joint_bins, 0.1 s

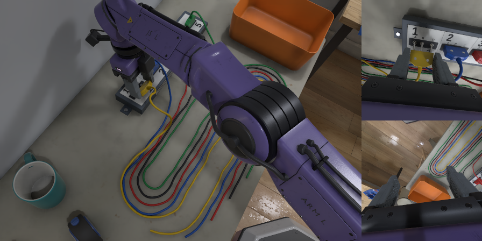R joints 144 4 65 81 114 104 -150, 420 50 359, 0 0 -100, 0 100 0, 94. L joints 98 22 -11 27 43 -99 -133, 600 469 60, -14 -16 -98, 70 -71 1, 45. Torso joints 741. Camera 203 543 701, 40 -20 -89, -25 -96 10

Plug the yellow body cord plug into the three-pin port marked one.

128 128 128 128 128 128 128 255 132 127 126 134 125 135 123 119 128
